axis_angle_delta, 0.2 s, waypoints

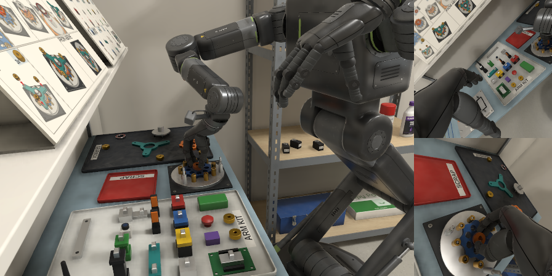R 378 -118 778, 1 5 -100, 36 -93 -4, 16, tips 15 33 123, 24 65 126, 6 65 125, -10 41 61, -21 40 55. L 303 263 1052, -1 0 -100, -91 41 1, 96, tips 15 12 123, 21 -106 124, 4 -106 125, -13 -107 122, -28 -104 102. Base. Camera 648 648 1185, -34 -86 -38, -92 38 -4

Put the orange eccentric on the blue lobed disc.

right position: 0.1 0.0 -0.1; rotation: -1.00 0.08 0.00 2.3; gripper: 1.5; thumb: 0.0 -0.1 0.0; index: 0.0 -0.1 -0.1; middle: 0.0 -0.1 0.0; ring: 0.0 0.0 0.0; little: 0.1 0.0 0.1
left position: 0.0 0.0 0.0; rotation: 0.99 -0.06 -0.12 0.1
